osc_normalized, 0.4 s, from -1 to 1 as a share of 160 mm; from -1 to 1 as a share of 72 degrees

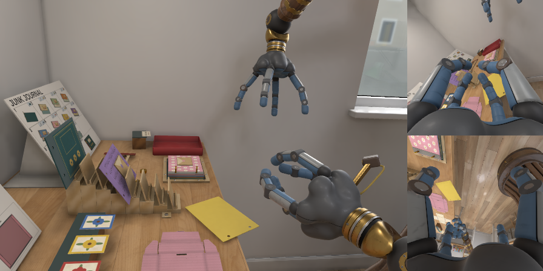R 567 -168 257, 6 32 -95, -90 42 8, 195, tips 0 -109 179, 109 0 179, 0 109 179, -109 0 179. L 631 179 185, 46 -88 6, -88 -46 9, 27, tips 0 24 179, 23 0 179, 0 -23 179, -24 0 179. Base. Camera 823 724 434, -5 -95 -30, -100 3 6

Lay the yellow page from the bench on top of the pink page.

[0.000, 0.000, 0.000, 0.000, 0.000, 0.000, -1.00, 0.000, 0.000, 0.000, 0.000, 0.000, 0.000, 0.000, 0.000, 0.000, 0.000, 0.000, 0.000, 0.000, -0.025, -0.199, -0.114, 0.184, 0.082, 0.72, 0.000, 0.000, 0.000, 0.000, 0.000, 0.000, 0.000, 0.000, 0.000, 0.000, 0.000, 0.000, 0.000, 0.000, 0.000]
